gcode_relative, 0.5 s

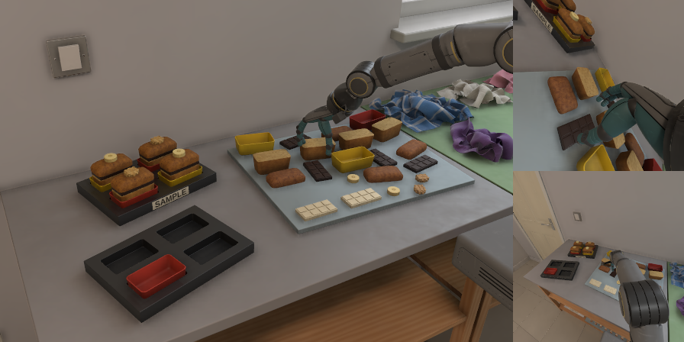R 542 284 92, -1 0 -100, 92 38 -1, 65, tips 13 0 105, 18 78 105, 3 78 105. Base. Camera -398 940 693, 76 -40 -51, -47 -88 1

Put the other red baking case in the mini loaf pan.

G91 G1 X46.3 Y-83.1 Z2.0 A-0.1 B0.0 C-4.5 S66.0
